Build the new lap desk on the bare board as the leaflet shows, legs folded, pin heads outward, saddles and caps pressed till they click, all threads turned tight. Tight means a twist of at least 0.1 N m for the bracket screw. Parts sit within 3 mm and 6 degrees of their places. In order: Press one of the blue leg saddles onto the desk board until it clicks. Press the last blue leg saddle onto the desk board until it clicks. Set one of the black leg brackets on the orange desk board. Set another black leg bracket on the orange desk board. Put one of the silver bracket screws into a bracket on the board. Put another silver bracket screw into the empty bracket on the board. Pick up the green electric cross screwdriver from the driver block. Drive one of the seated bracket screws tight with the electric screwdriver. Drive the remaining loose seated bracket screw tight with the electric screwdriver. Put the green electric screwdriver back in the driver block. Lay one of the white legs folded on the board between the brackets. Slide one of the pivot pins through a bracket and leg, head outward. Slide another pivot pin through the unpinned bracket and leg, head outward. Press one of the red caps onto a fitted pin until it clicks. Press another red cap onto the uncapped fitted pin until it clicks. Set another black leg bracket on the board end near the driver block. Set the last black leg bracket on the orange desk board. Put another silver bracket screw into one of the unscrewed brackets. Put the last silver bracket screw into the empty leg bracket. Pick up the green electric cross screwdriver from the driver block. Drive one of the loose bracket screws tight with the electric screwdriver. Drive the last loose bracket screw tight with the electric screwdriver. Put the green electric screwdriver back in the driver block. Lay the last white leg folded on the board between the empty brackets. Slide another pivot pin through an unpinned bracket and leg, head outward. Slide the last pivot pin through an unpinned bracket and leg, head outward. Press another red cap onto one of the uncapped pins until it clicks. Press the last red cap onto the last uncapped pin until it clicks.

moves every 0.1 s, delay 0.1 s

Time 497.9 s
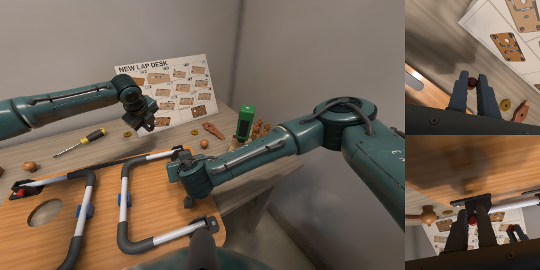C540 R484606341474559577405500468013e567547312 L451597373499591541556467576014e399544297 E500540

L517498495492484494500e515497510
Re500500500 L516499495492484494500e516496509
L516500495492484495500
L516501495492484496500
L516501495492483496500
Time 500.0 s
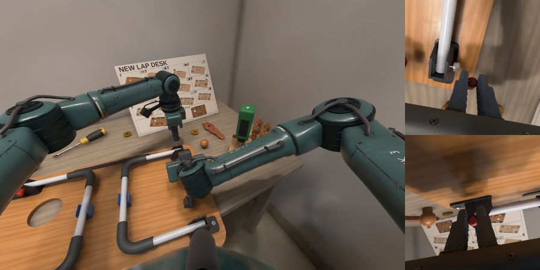C540 R484607342475559577405501468013e567547312 L475606366500600500468500595014e425549309 E500540

R496507506 L501511497
R497505507 L501505497
R498502505 L502500496
L502499496
L501500496
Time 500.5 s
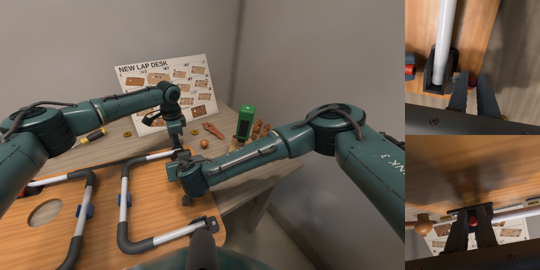C540 R482611346474558577405500468013e565550311 L475611364500600500469500595014e424550309 E500540

L501500496
hold
hold
R500500501
R500501503499500501500
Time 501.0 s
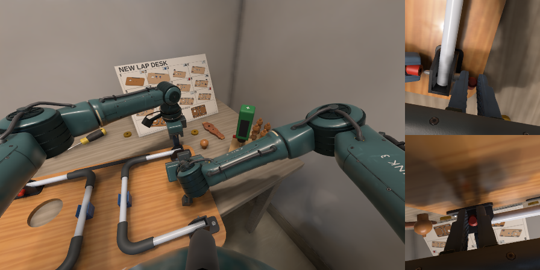C540 R482611346474558577405500468013e565550311 L476611363500600500468500595014e423551308 E500540

R499501504
R499500504
R498500505
R498499506
R498499507
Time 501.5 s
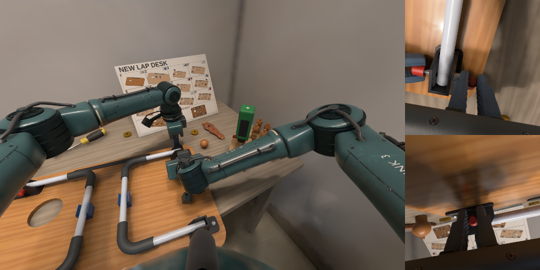C540 R482611347474559577405499468013e565550312 L476611363500600501468499595013e423551308 E500540

R498499508 L501500497499500500500
R498499508
R498499507 L502501496
hold
hold
R500499502
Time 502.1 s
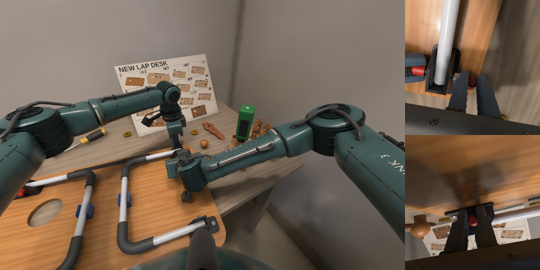C540 R482611348474559576405499468013e565550311 L475611364499600502468498595013e423550308 E500540

R501499498
R502499495
R503500494
R502501495
hold
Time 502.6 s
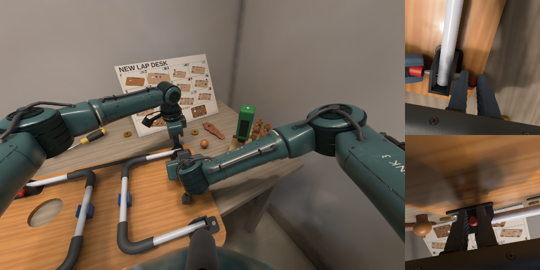C540 R482611346474558577405499468013e566550311 L476611363500600500468500595014e423550308 E500540

hold
hold
R499499501
R498499503500501500500
R498499505
R498500505
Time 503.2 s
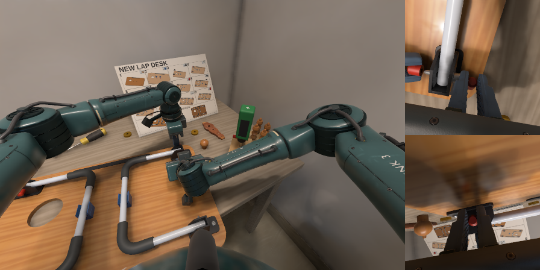C540 R482611346474558577405499469013e565550311 L476611363500600500468500595014e423550308 E500540

R499500505
R499500505
R499500506
R498501506
hold
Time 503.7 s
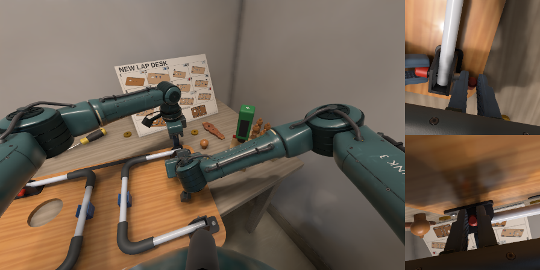C540 R481611349474558577405499469013e564550311 L476611363500600500468500595013e423550308 E500540

hold
R500501501
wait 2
R499500503 L501500497
R499500505 L502500496
R498500507 L502500495
R498500509 L503501494
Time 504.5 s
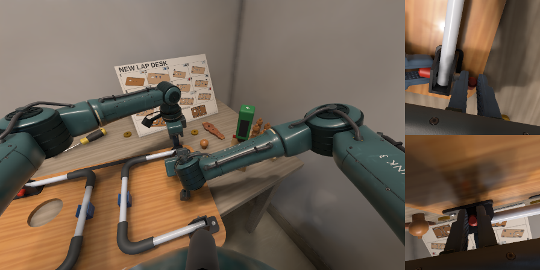C540 R481611349474559577405499469013e564550312 L476611363499600501468499595013e423550308 E500540

R497500511 L503501492
R497500512 L504502491
R497501512501500500500
L504502491
hold
